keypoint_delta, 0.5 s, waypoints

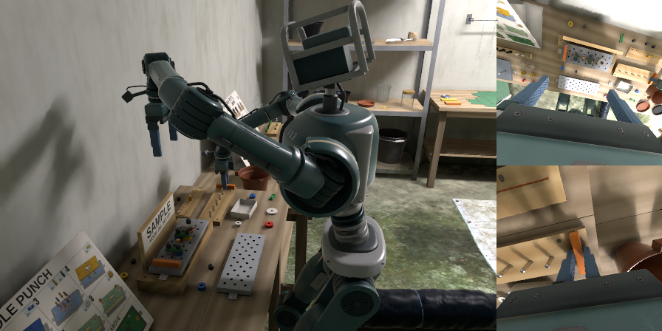R -114 744 1500, 2 100 0, 18 -1 98, 17. L -232 373 1010, 0 100 0, 18 0 98, 110. Base. Camera 781, -1 40 92, 100 2 0

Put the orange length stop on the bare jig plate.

R500483500503500517497500483
